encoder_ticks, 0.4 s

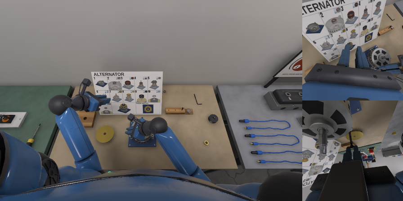R joints -42 -5 116 26 -77 143, 338 142 151, 11 67 -73, -99 16 0, 9. L joints 28 -3 136 39 -103 139, 457 264 266, 60 -38 -71, -53 -85 0, 20. Torso joints 786. Base. Camera 100 5 848, 53 4 -84, 8 -100 0
1575,1986,3373,2347,1176,3672,9,2372,2015,3590,2495,876,3631,20,786,0,0,2048

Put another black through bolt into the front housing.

1575,1975,3333,2353,1221,3649,0,2372,2015,3590,2495,876,3631,20,786,0,0,2048
